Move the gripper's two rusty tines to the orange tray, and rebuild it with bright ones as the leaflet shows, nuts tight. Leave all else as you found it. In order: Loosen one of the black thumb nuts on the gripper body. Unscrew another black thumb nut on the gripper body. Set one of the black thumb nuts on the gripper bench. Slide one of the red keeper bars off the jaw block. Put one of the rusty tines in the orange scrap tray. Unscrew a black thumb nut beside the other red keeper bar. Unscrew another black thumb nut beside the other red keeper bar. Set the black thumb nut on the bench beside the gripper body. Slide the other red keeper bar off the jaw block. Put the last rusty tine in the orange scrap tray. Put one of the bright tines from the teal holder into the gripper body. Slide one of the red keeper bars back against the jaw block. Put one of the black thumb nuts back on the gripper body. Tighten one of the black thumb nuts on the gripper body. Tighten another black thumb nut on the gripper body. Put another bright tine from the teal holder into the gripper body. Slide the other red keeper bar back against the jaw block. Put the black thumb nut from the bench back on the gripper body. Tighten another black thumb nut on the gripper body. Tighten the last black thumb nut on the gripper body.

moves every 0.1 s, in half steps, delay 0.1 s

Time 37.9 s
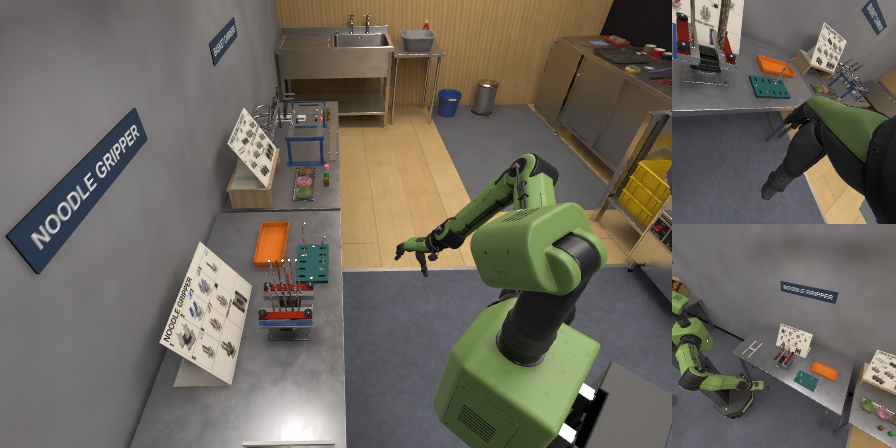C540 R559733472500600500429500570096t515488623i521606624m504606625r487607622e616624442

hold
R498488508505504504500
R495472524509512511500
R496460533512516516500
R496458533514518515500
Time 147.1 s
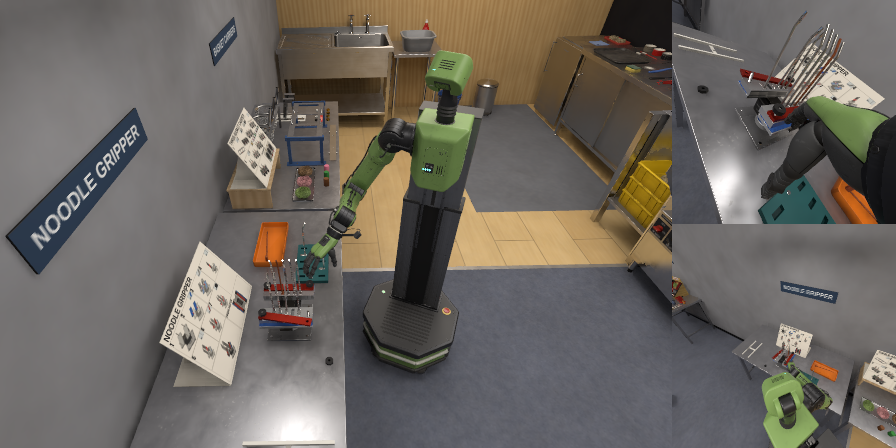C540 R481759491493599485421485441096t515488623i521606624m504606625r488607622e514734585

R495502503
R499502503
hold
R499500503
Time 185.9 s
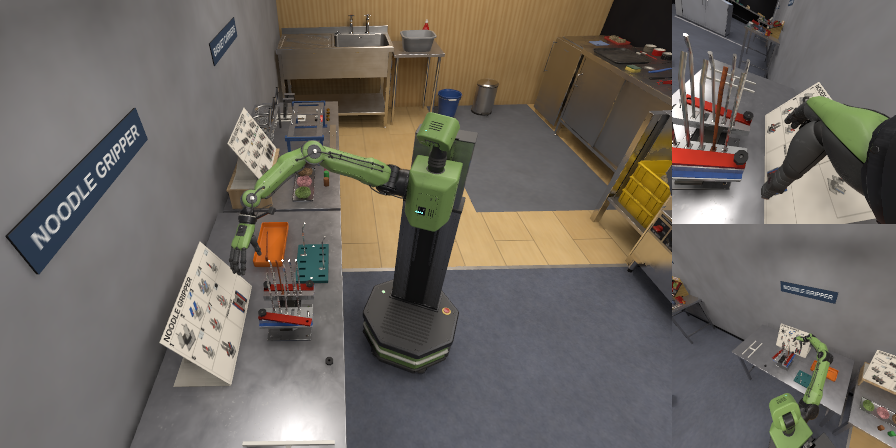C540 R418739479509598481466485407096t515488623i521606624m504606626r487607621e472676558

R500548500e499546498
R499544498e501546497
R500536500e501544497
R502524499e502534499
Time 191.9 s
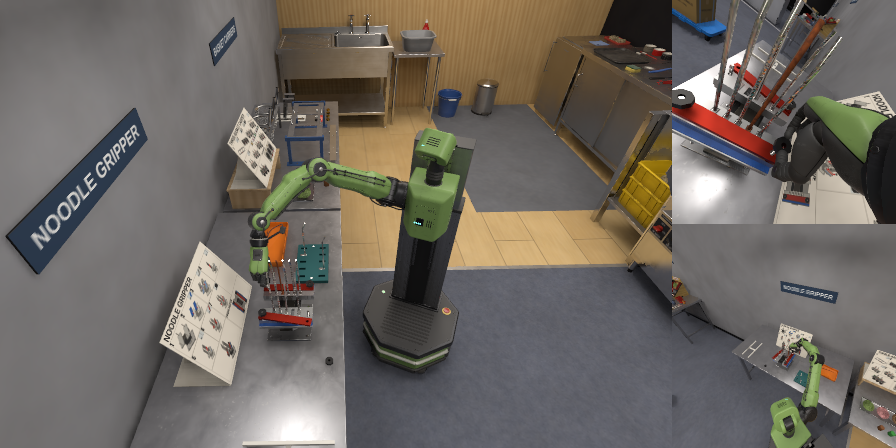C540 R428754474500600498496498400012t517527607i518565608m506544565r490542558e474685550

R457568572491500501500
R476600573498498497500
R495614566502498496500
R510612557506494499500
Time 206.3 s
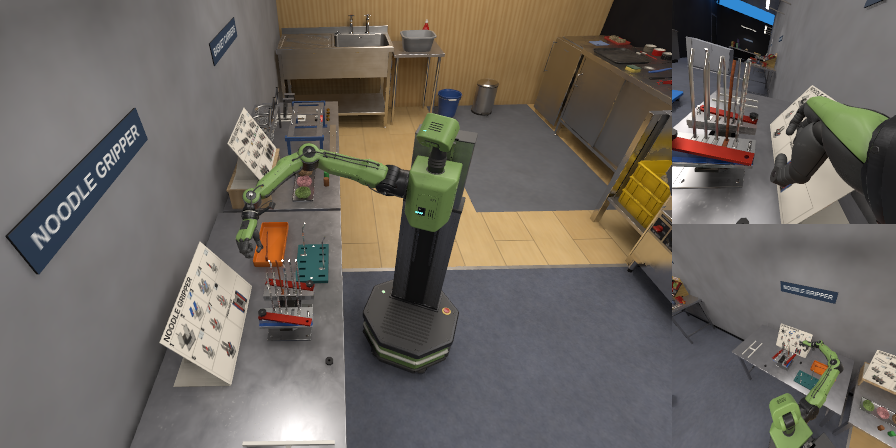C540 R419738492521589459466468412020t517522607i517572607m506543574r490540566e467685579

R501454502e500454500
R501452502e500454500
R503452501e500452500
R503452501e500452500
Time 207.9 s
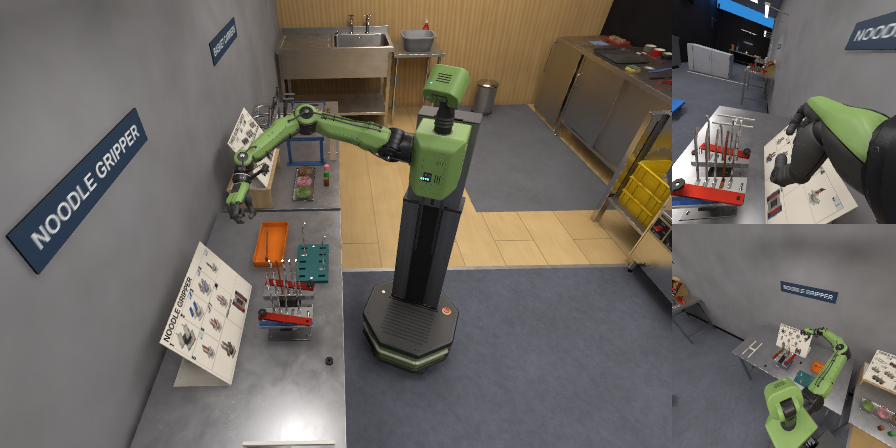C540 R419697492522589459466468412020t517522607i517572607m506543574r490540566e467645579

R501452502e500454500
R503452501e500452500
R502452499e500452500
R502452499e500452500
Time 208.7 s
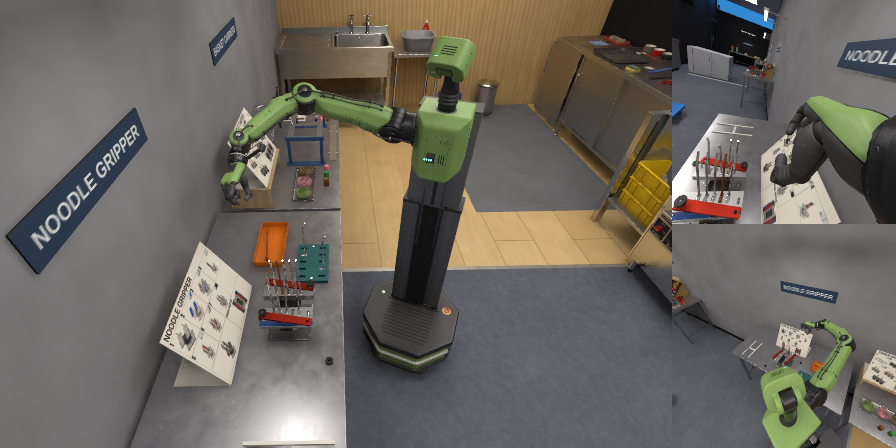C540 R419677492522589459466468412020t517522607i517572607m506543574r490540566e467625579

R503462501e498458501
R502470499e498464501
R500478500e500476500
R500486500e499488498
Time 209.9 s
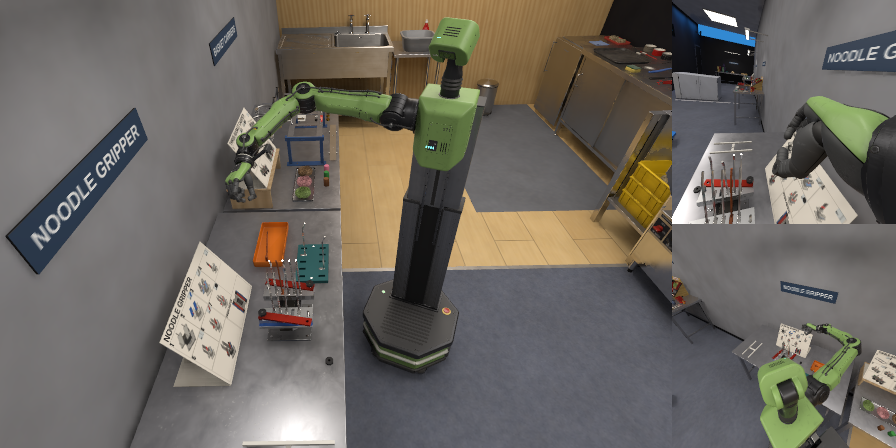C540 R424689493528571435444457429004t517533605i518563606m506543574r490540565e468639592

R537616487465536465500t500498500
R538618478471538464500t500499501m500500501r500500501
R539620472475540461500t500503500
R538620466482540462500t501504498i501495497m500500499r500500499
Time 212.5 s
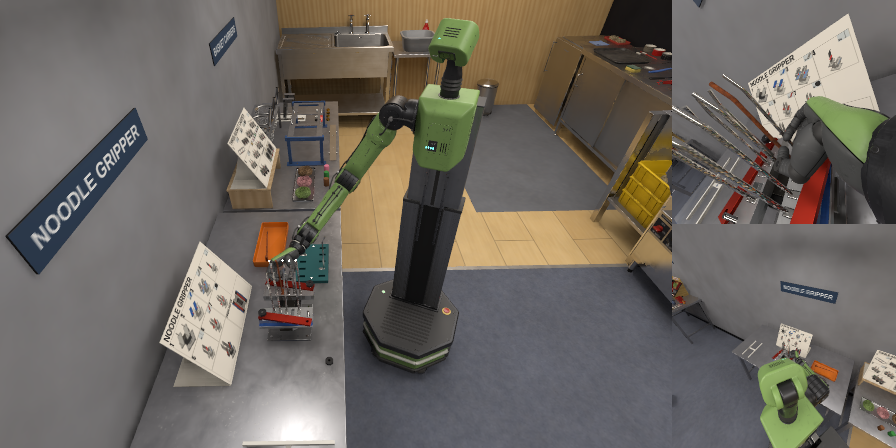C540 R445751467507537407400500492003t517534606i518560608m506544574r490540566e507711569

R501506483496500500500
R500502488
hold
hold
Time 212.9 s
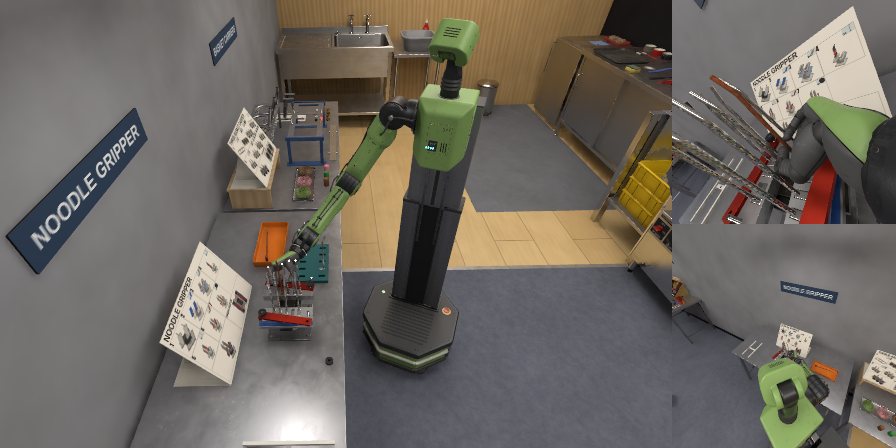C540 R445752465507535407400500492003t517534606i518560607m506544574r490540566e507711566

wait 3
Ri499500501
hold
R501502497
Ri500501500
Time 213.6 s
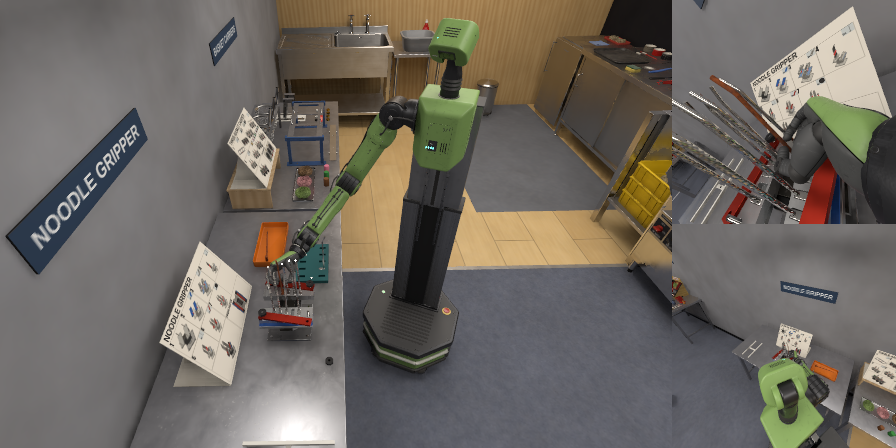C540 R445752465507535407400500492003t517534606i518560608m506544574r490540566e507711565

hold
hold
hold
R503500498
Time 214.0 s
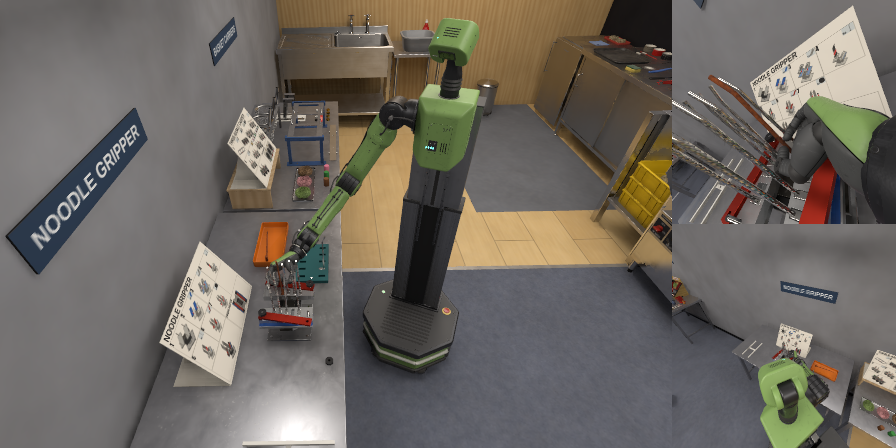C540 R445752465507535407400500492003t517534606i518560608m506544574r490540566e507711565

hold
Ri499501501
hold
hold
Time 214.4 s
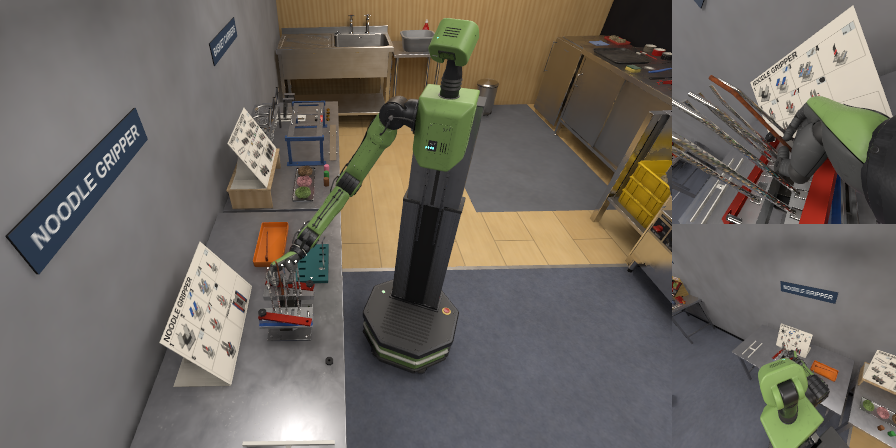C540 R445752464507535407400500492004t517534606i518560608m506544574r490540566e508711565

Rt500505500i500495500
Ri501495500
Ri501494500
Ri501495500
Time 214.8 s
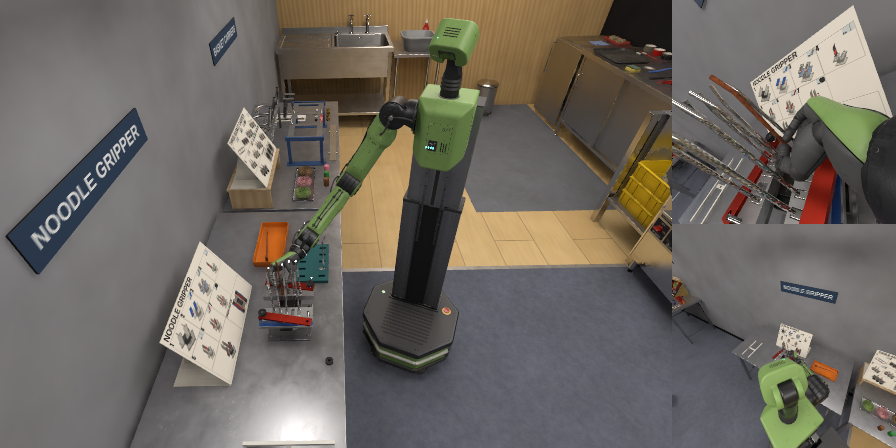C540 R445752464507535407400500492000t517538607i519556608m506544574r490540566e508711565

Rt500498499i500499499
Rt500501497i500497497m500499498r500500498
Rt501502497m500500497r500500497
Rt501504498i501496498m500500497
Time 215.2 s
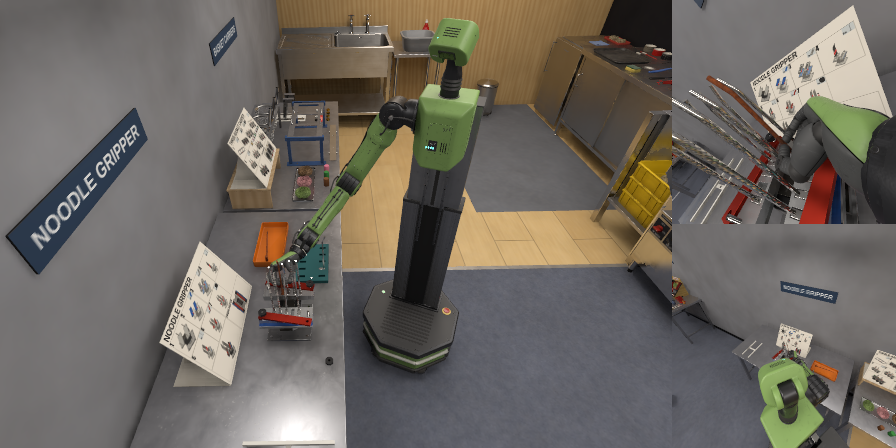C540 R445752464507535407400500492000t517537605i519554607m506544573r490540564e508711565

Rm500500497r500500497
Ri500497499m500500497r500500497
R502496499i500497499m500500497
R502490499m500500497r500500497
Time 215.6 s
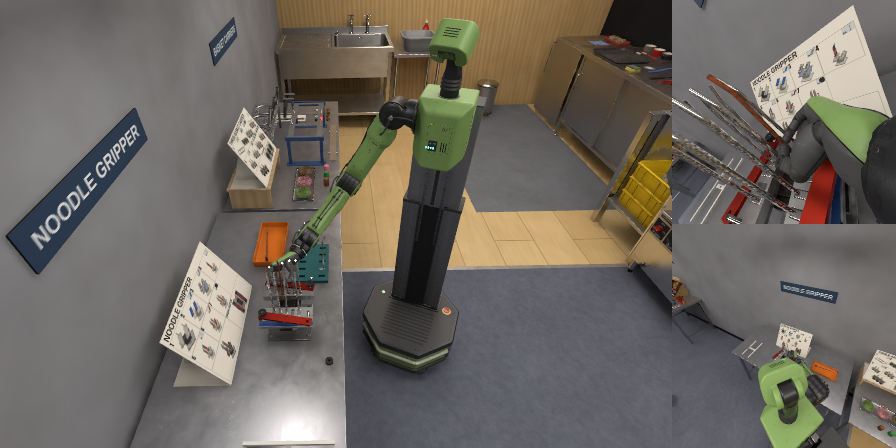C540 R445752464507535407400500492000t518537605i519554607m507544568r490540561e508711565

R502484499m500500497
R502482499502500499500
R502478499m500500497r500501498
R501474502
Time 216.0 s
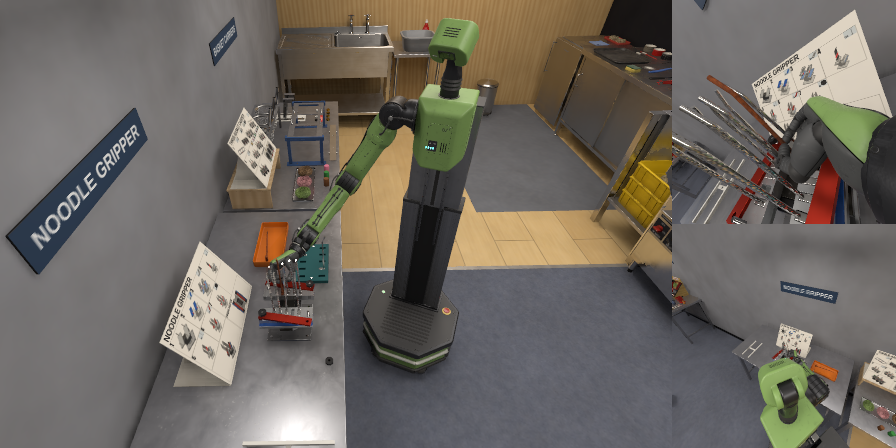C540 R445748464507535407400500492000t518537605i519554607m507544566r490541558e507711567

R501472509
R501476521505500501500m500501499r500501499
R500482528507500500500
R499488526505500501500
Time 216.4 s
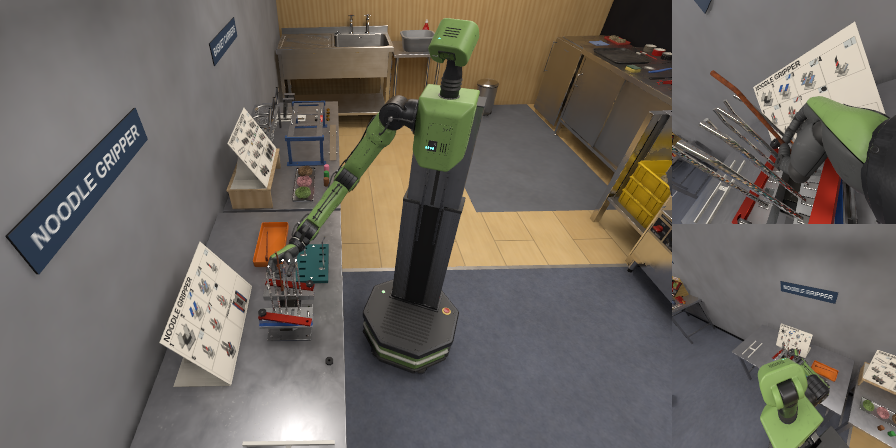C540 R445743468507539408400500492000t518537605i519554608m507545564r490542557e505709573

R501494518503500501500
R501496506
hold
hold
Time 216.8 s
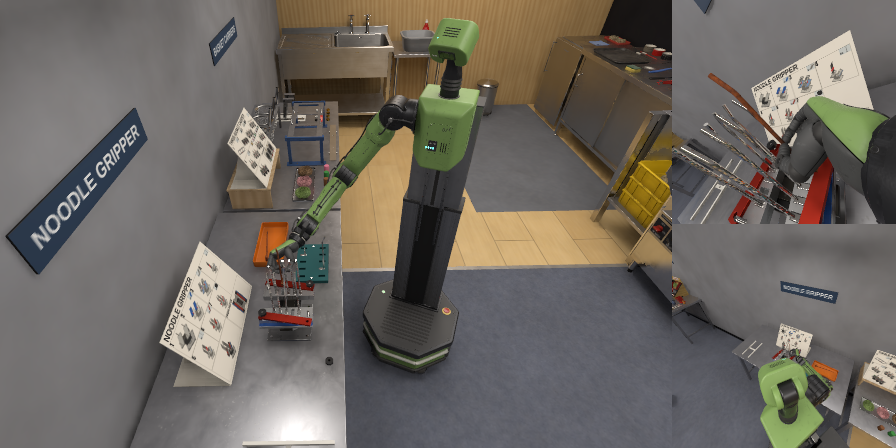C540 R445743470507539408400500492000t518537605i519554608m507545563r490542557e504709576

hold
hold
hold
R495498508505500504500
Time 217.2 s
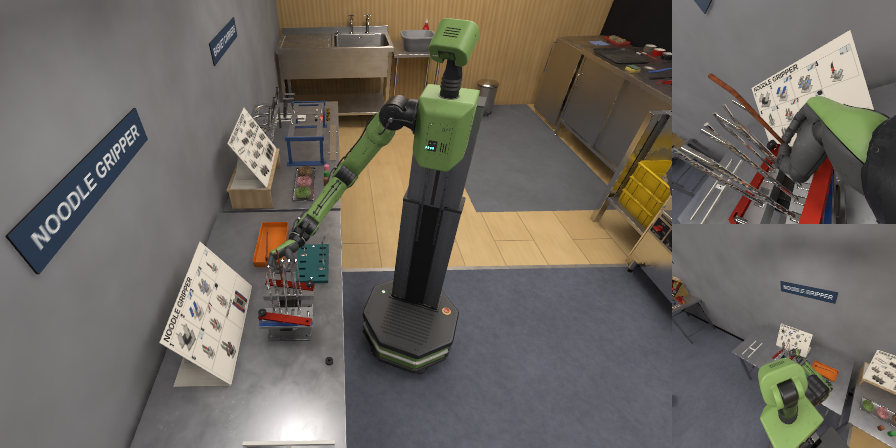C540 R445743470507539408400500492000t518537605i519554608m507545563r490542557e504709576

R489496516507498508500
R482492525512498512500
R477492532515496514500
R473498541520496518500
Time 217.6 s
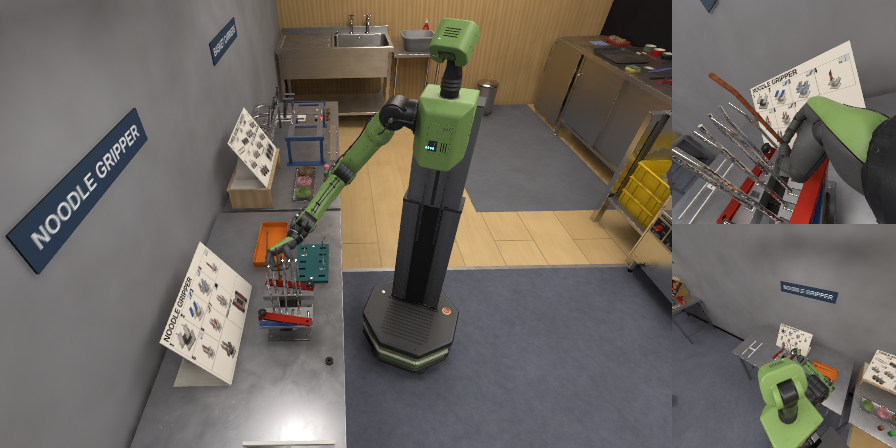C540 R441742474505547412401493490000t518537605i519554608m507545563r490542557e501706580

R470506551526496520500
R464516561533498520500
R461528572539500519500
R460542582542502517500
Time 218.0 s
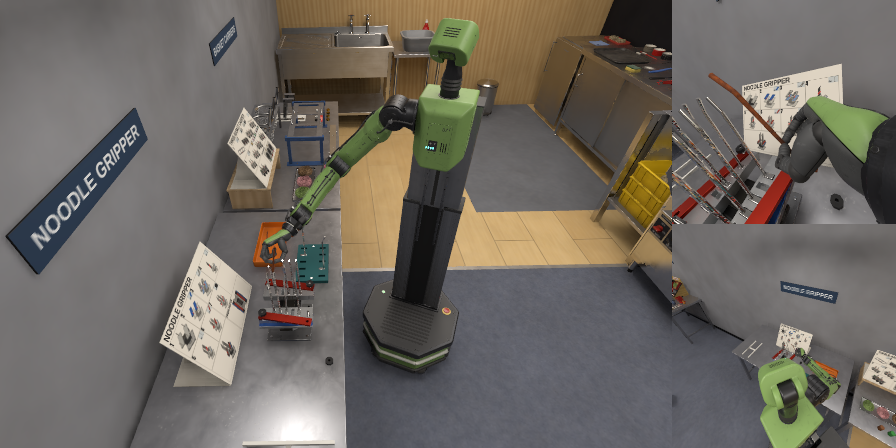C540 R433747489498568427403481486000t518537605i519554608m507545563r490542557e496700587

R461552588546504515500
R461560595547508512500
R462562601547510509500
R466562604546510507500
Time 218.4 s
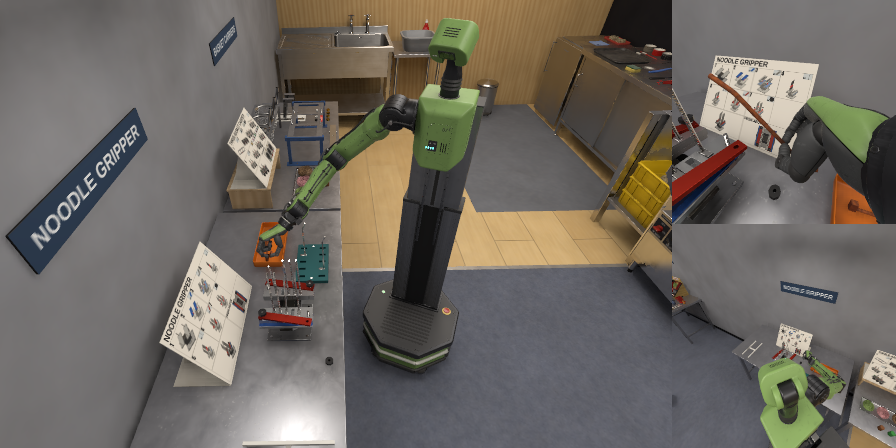C540 R425760510488588453403479484000t518537605i519554608m507545563r490542557e494696592

R468558607545510506500
R469554609547510505500
R471550612546510503500t501503500i501496498r500501500
R475544615548510502500
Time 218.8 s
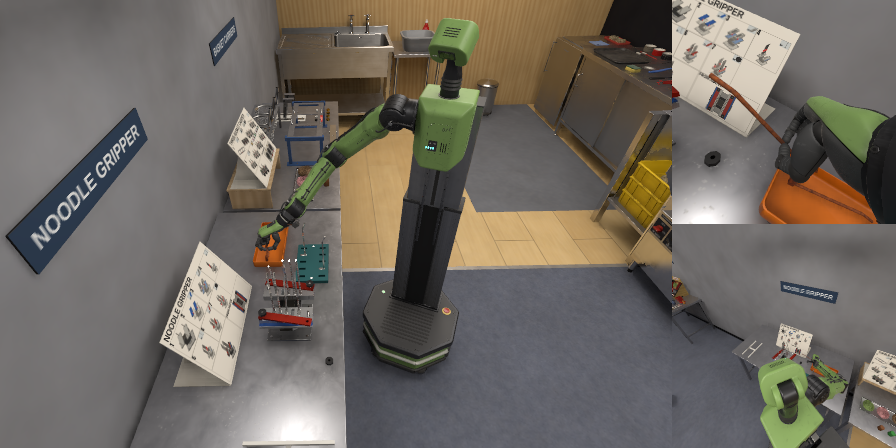C540 R420771531484597480403481484000t518537605i519554608m507545563r490542557e494695595

R479538617547510500500
R486532613546508499500
R492528605543506498500t500504498i501496498
R500524591537504496500
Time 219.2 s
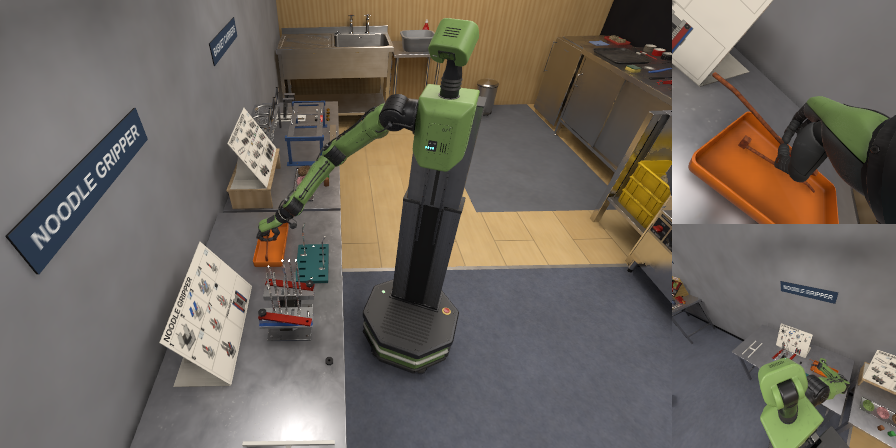C540 R416779558485598516402487484000t518537606i520553608m507545563r490543557e494694597

R506522578532502495500
R509518562525502495500
R511516549519502496500
R510512533511502496500
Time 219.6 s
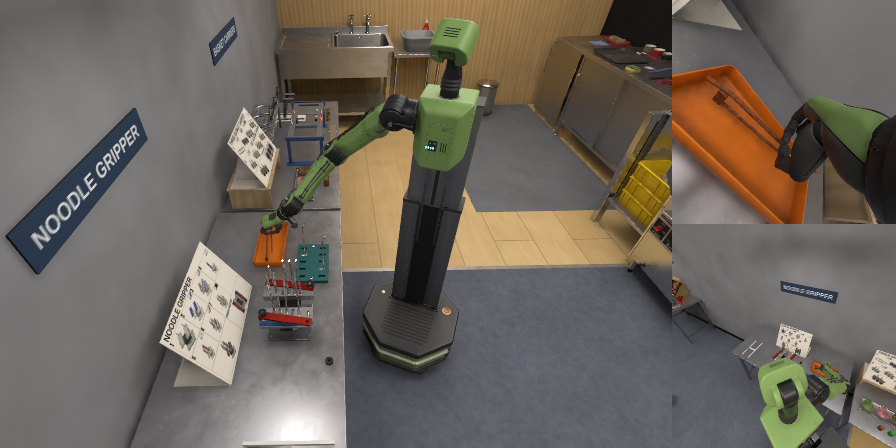C540 R418782570488594531402492484000t518537606i520553608m507545563r490543557e495694598

R508508521508502498500
R503502510505500497500
hold
hold
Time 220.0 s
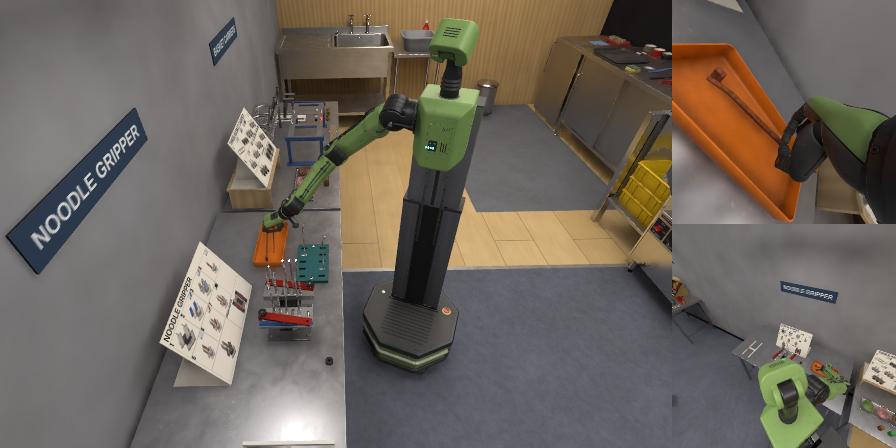C540 R419783573489593535401494484000t518537606i520553608m507545563r490543557e495695598

hold
R502500499
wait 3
R500504500496500500500
R498510501491502501500
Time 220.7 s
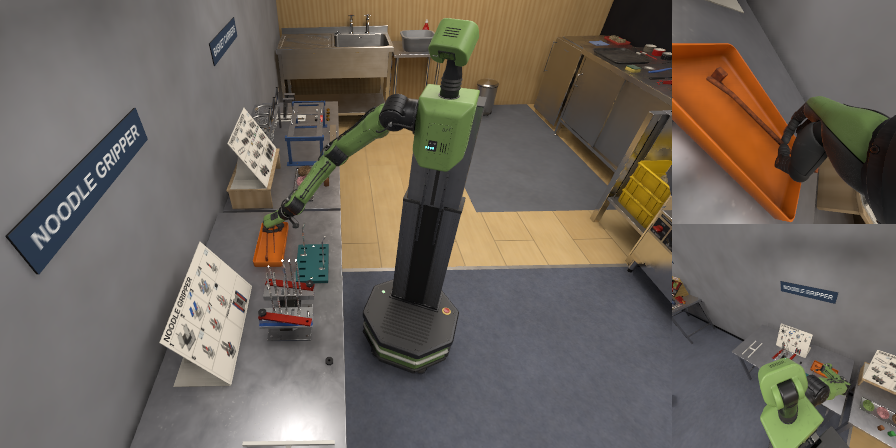C540 R419783573489594533401494484000t518537606i520553608m507545563r490543557e496695598

R499520503490502499500
R498526501493500497500
R498530501
R500528500500500496500
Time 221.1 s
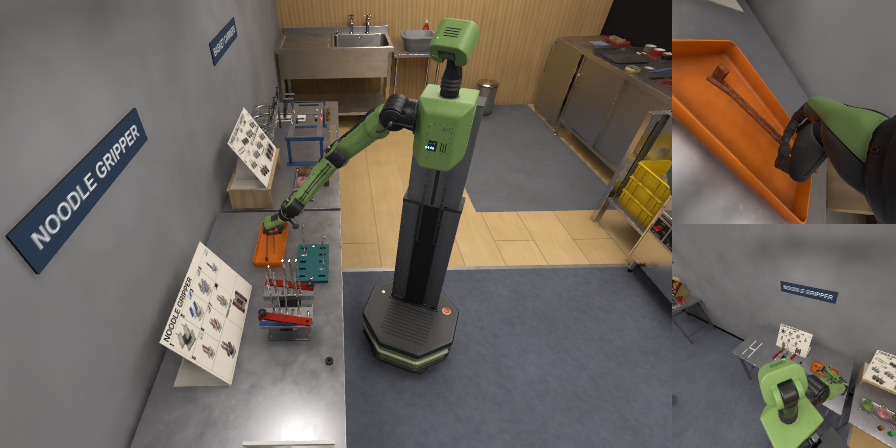C540 R419789573491595529401495485000t518537606i520553608m507545563r490543557e496697595

R502524499
R500516500501500497500
R500510500
R500508500499500498500
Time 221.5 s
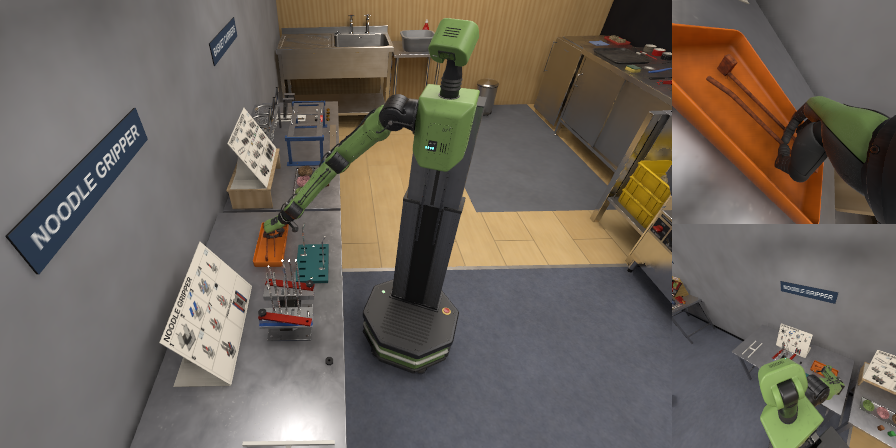C540 R419793573493595529401497485000t518537606i520553608m507545563r490543557e497700590

R500508500
R500508500
R500506500
R499504498502500499500
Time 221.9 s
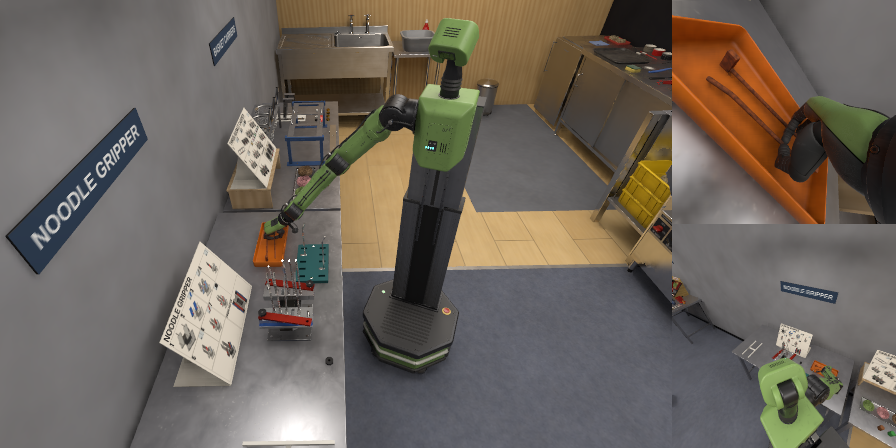C540 R419795573493596529401498485000t518537606i520553608m507545563r490543557e497701588

R500504500
hold
hold
Ri500497499
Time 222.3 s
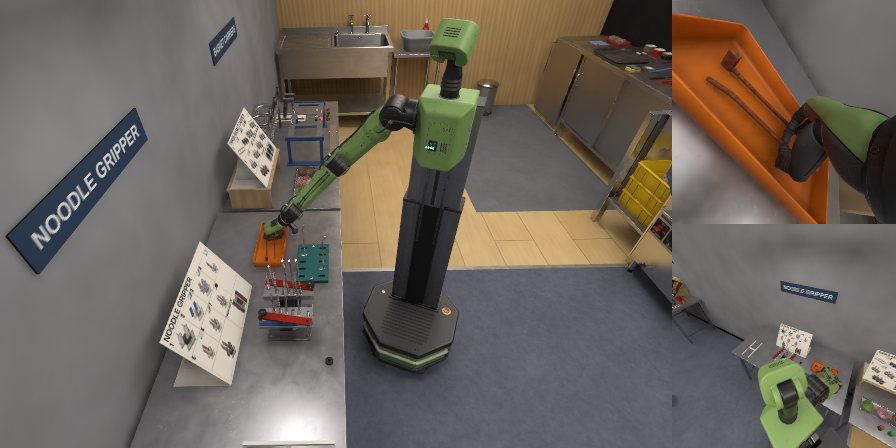C540 R419795573494595529401498485000t518538606i520553608m507545563r490543557e497701587

Rt500501500i500499500
Rt500499500i500501500
Rt500497500i500502500
Rt500496500i500503500
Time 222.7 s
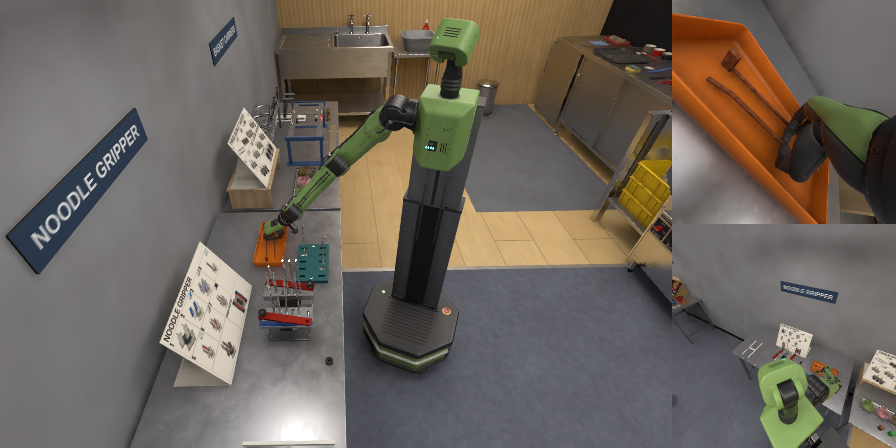C540 R419795573494595530401498485000t518536606i520555608m507545563r490543557e497701587

Rt500495500i500504500
Rt500497500i499507499m500499505r500498504
Rt500499500i499507499m500498507r500499505
R500498500i499503500m500499507r500499505
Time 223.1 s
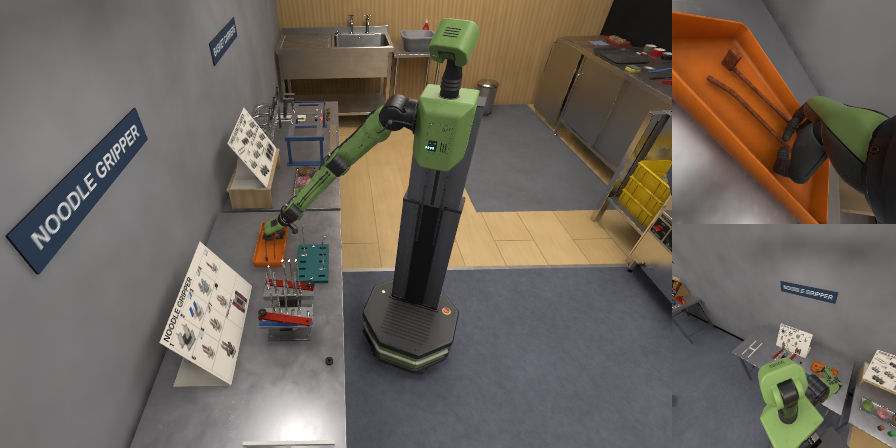C540 R419795573494595530401498485005t518532606i519562607m507543569r490542561e497701587

R502494499m500500506r500499505
R502490499498500501500r500499504
R502486499r500499503
R501484497499500503500
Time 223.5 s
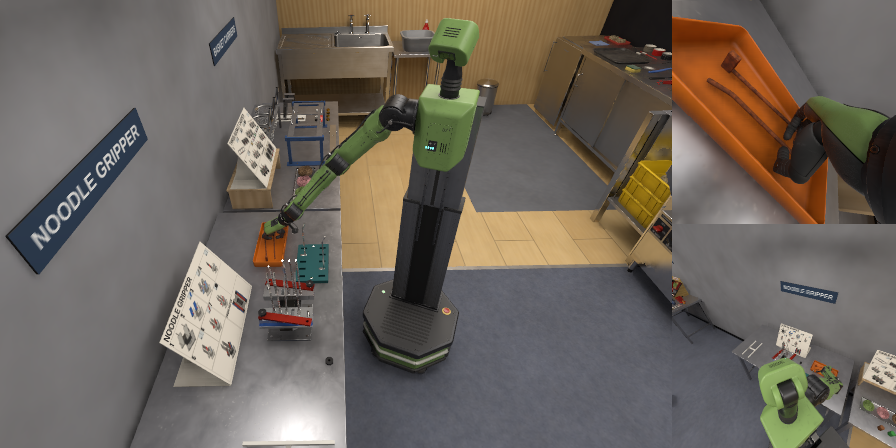C540 R419793573493595529401497485005t518533606i519562608m507544574r490541565e497700589

R499482498
R499478498499500503500
R500470500499500503500
R502464499499500505500
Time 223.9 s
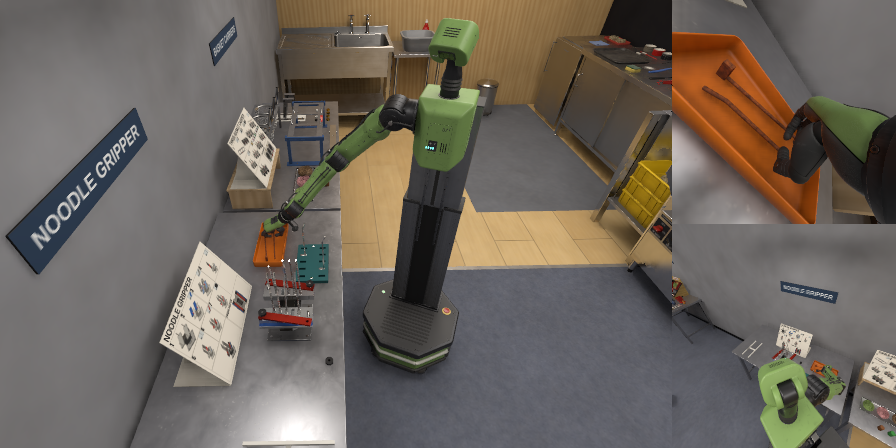C540 R419789573491595529401495485005t518533606i519562608m507544574r490540566e497698594

R500462493494496506500
R500466484489490504500
R496466463477480504500
R497466444467470503500
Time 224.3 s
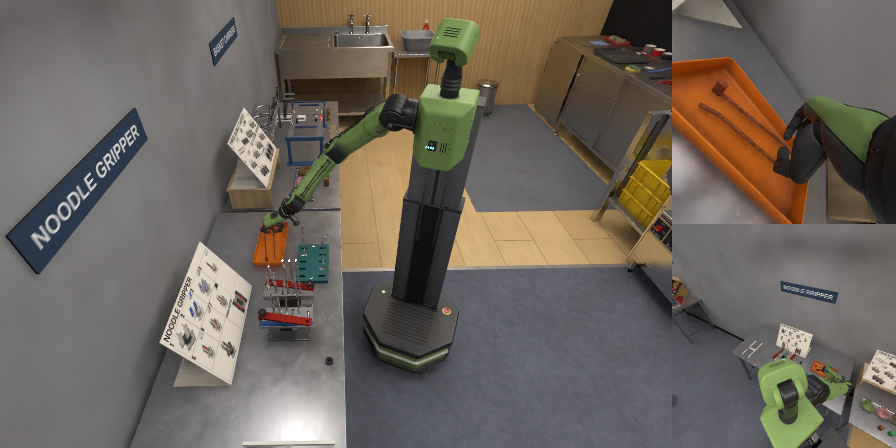C540 R418780567484597516403488477005t518533606i519562608m507544574r490540566e495692602

R500456430458462499500
R507446426454458497500
R514434422454456493500
R521428422456456489500
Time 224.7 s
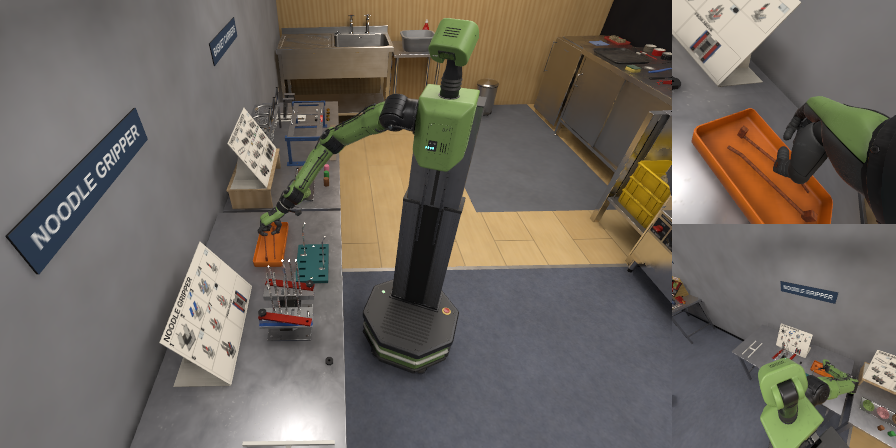C540 R419771553486598486412481457005t518533606i519562608m507544574r490540566e490682607

R529418423458454483500
R534412424460454480500
R538404426462454476500
R543400431466456474500
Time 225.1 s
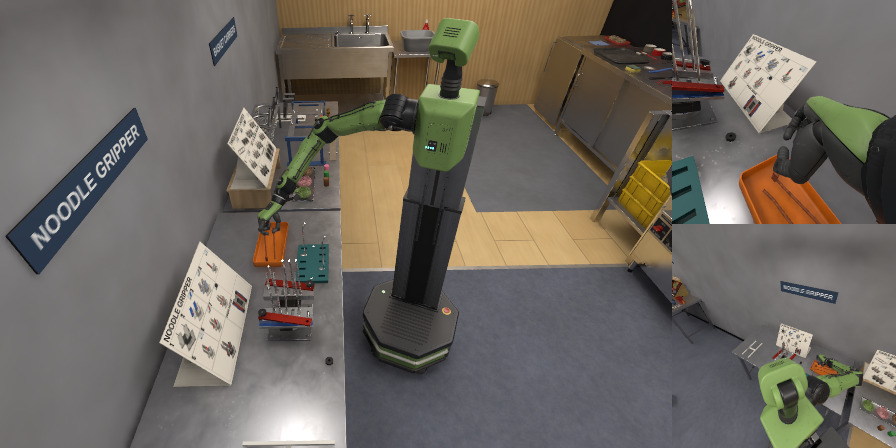C540 R426753536508590458426477436005t518533606i519562608m507544574r490540566e483670608

R547396437469456472500
R550392443472456472500
R551388449476456472500
R553386452481456472500
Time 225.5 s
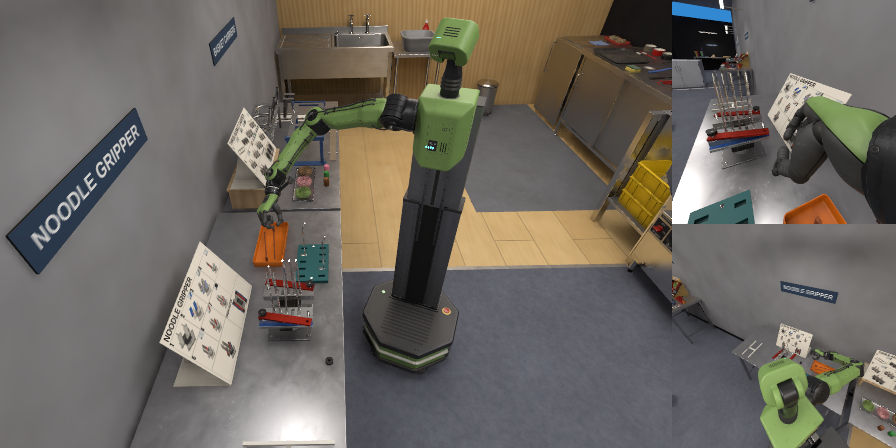C540 R437731523539577449444476421005t518533606i519562608m507544574r490540566e476659603

R554386458484456472500
R553384464486456473500
R553382471491456473500
R554382477495456475500
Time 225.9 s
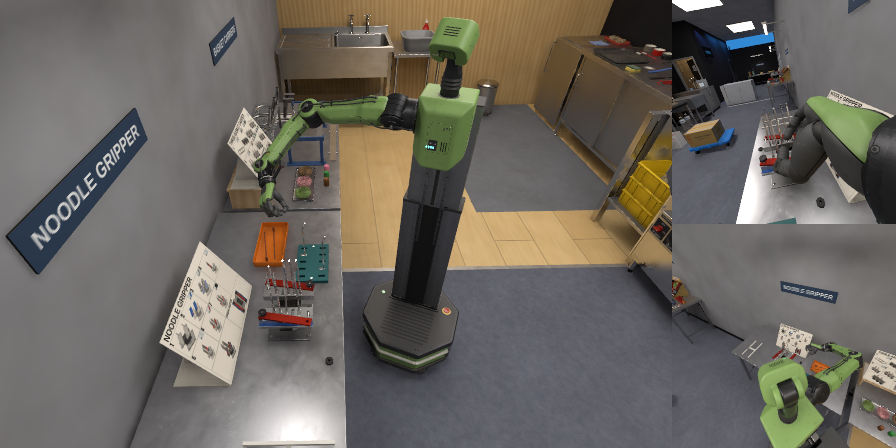C540 R449707516567562459466476409005t518533606i519562608m507544574r490540566e471648597

R550390482497458479500
R544404488499464482500
R534430494500474488500
R524454497500484493500
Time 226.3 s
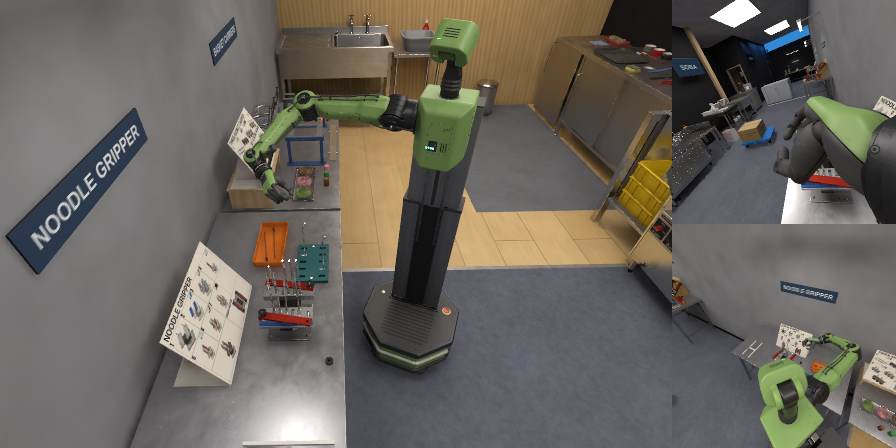C540 R458687513582553478488479403005t518533606i519562608m507544574r490540566e468639591

R512476500500492496500
hold
R501500502
hold
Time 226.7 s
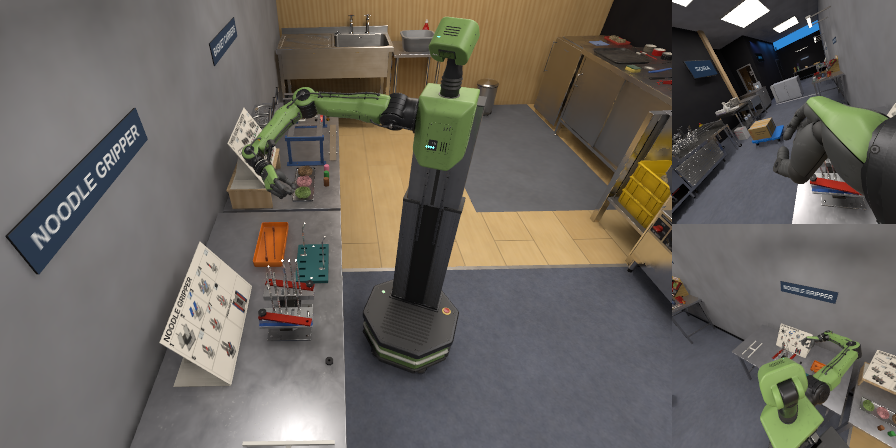C540 R460684514584551481491479403005t518533606i519562608m507544574r490540566e468637591

hold
hold
R502502499
R500506500e500508500
R500514500e500514500
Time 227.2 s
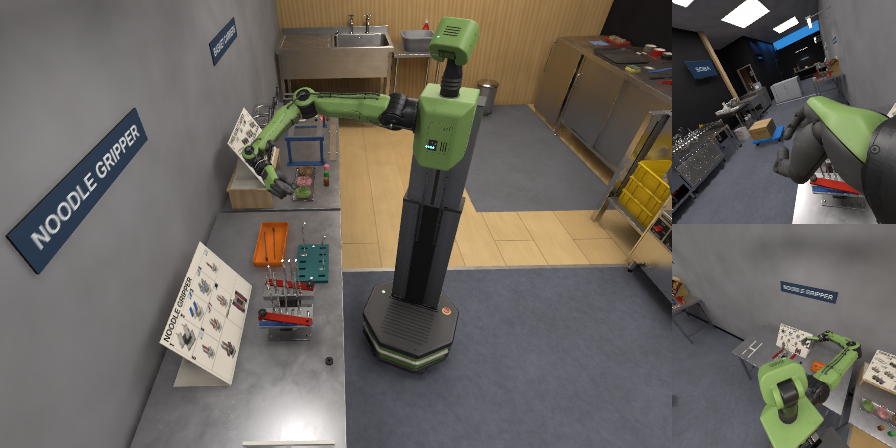C540 R460685514584551481491479403005t518533606i519562608m507544574r490540566e468638591

R499522498e500522500
R499528498e500528500
R500536500e500536500
R500542500e500540500
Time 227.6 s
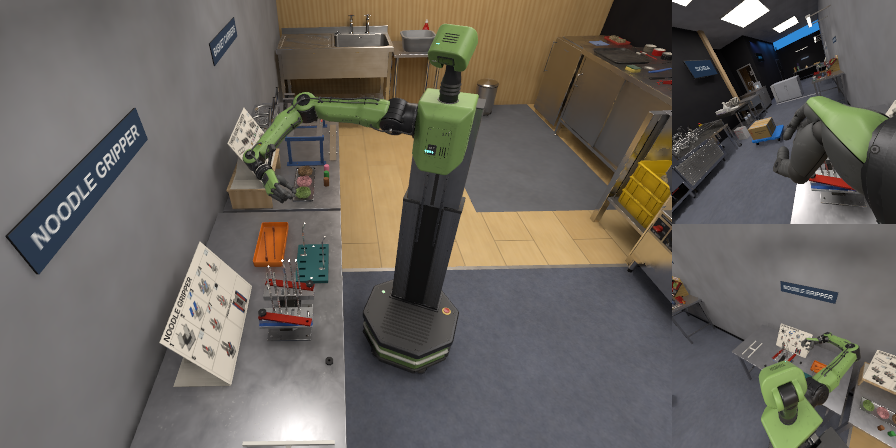C540 R460692514584551481491479403005t518533606i519562608m507544574r490540566e468644591

R500550500e500546500
R499556498e500550500
R499558498e501550502
R501554497e500548500
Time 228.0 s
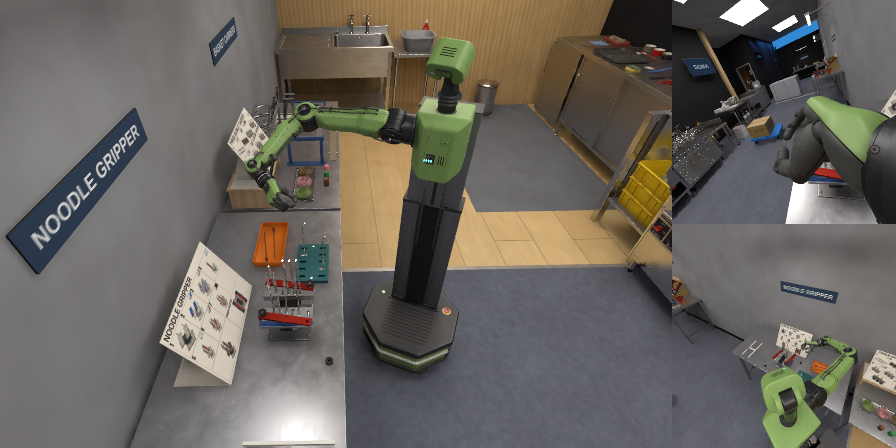C540 R460702514583552480490479403005t518533606i519562608m507544574r490540566e468654591

R499550498e500548500
R499546498e500546500
R499546498e500546500
R499550498e500546500
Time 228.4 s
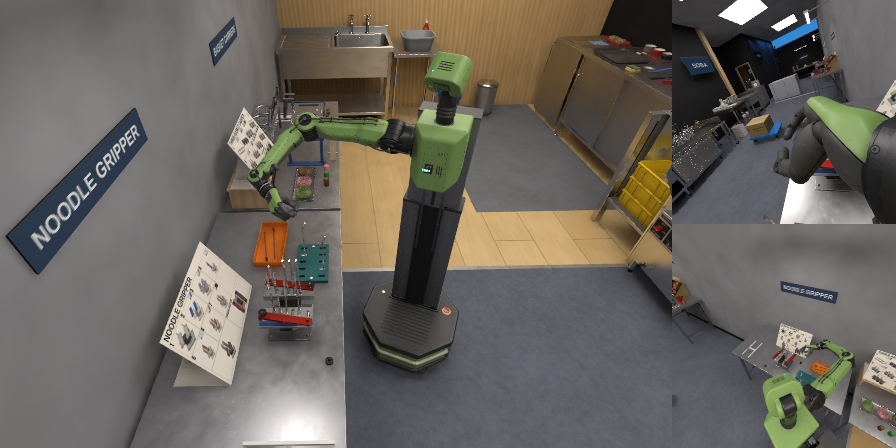C540 R460712514583552480490479403005t518533606i519562608m507544574r490540566e468664591

R499550498e500546500
R499550498e500546500
R499548498e500546500
R499550498e500546500
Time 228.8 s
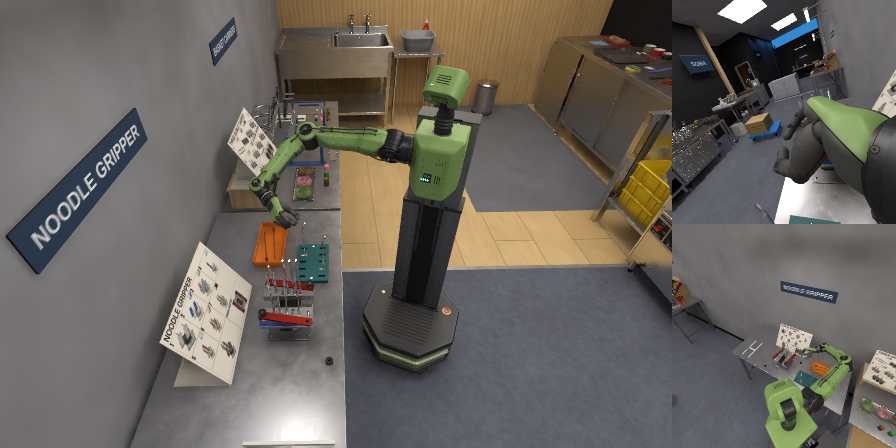C540 R460723514583552480490479403005t518533606i519562608m507544574r490540566e468674591

R499546498e500546500
R499546498e500546500
R499548498e500546500
R499550498e500548500
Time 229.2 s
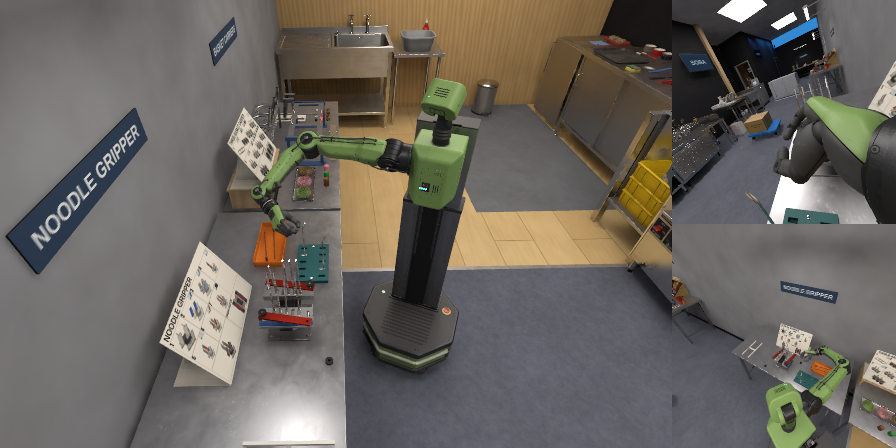C540 R460733514583552480490479403005t518533606i519562608m507544574r490540566e468684591

R499550498e500548500
R499550498e500546500
R499550498e500546500
R499548498e500546500
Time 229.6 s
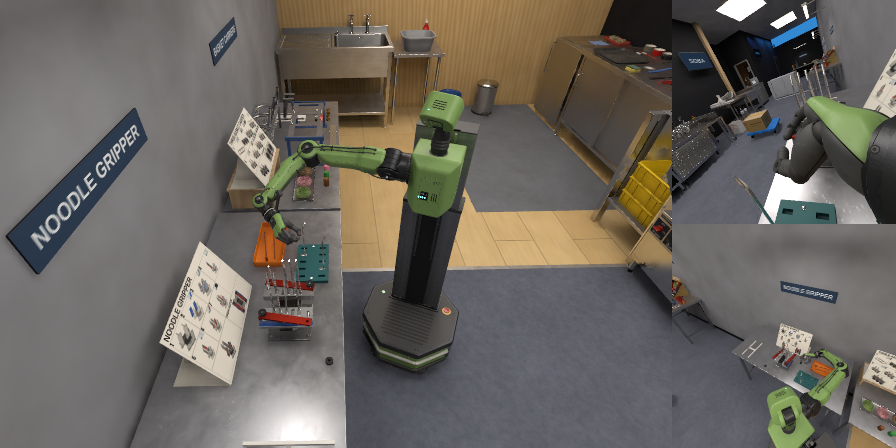C540 R460743514583552480490479403005t518533606i519562608m507544574r490540566e468694591

R499546498e500546500
R499548498e500546500
R499552498e500548500
R500552500e500548500
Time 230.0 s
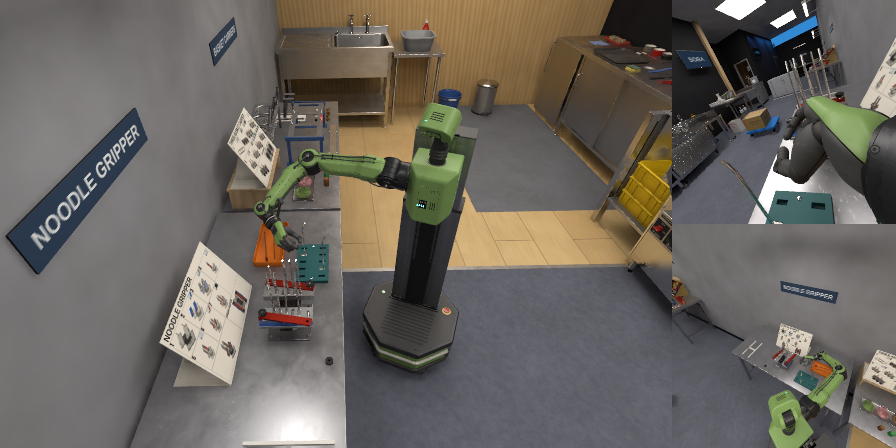C540 R460752514583552480490479403005t518533606i519562608m507544574r490540566e468704591

R499550498e500546500
R499548498e500546500
R499548498e500546500
R499548498e500546500
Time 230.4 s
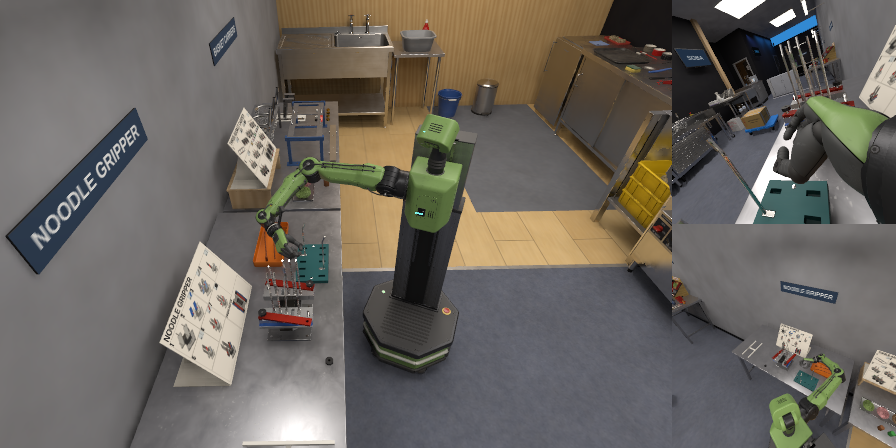C540 R460762514583552480490479403005t518533606i519562608m507544574r490540566e468714591

R499548498e500546500
R499544498e500544500
R499538498e499544498
R499530498e499536498
